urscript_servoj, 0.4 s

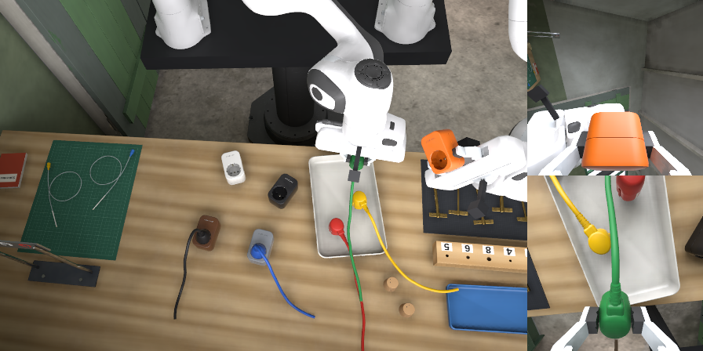R joints 47 45 -3 76 -6 52 60, 608 172 111, 16 0 -99, -20 -98 -3, 33. L joints -16 41 -2 98 100 124 -42, 684 324 273, 0 -87 50, 0 50 87, 49. Camera 1069 50 1083, -39 -10 -92, -4 100 -9
servoj([0.8277, 0.7930, -0.0503, 1.3260, -0.1007, 0.9161, 1.0536]) # right
rq_move(149) # right
servoj([-0.2769, 0.7202, -0.0278, 1.7076, 1.7460, 2.1621, -0.7248]) # left
rq_move(99) # left

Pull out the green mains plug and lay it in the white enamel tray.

servoj([0.8487, 0.8781, -0.0677, 1.3131, -0.1254, 0.8586, 1.0930]) # right
rq_move(255) # right
servoj([-0.2770, 0.7191, -0.0279, 1.7091, 1.7460, 2.1621, -0.7248]) # left
rq_move(131) # left
